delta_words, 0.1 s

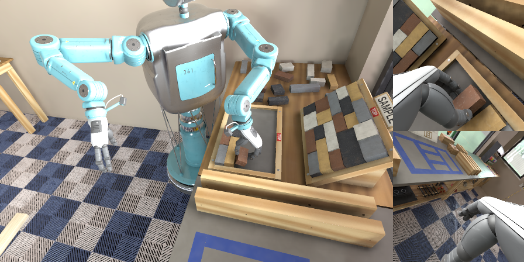R -350 551 519, 0 100 0, 7 0 -100, 96, tips 15 -12 123, 21 106 124, 4 106 125. L 115 665 585, -34 93 10, -90 -36 24, 31, tips 16 -26 124, 21 -71 125, 4 -72 125. Base. Camera 715, -7 67 74, 100 10 0

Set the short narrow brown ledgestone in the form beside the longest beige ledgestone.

R right 0 L left 2 down 10 near 2 tipaway 0 close 15t503474491i499519494m500509497 B500500500
